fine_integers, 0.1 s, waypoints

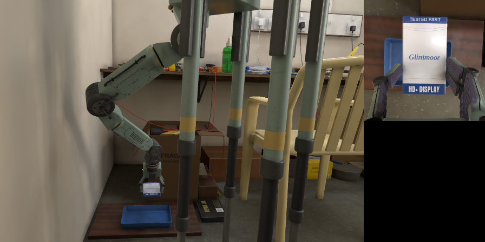R 537 -158 188, 23 -23 -95, -68 -73 1, 83. Camera -339 730 764, 61 -77 -18, -78 -62 3
53669,-15834,18805,27685,-10895,4575,8348

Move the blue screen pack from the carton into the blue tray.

53391,-13487,12836,27744,-10676,4696,7456
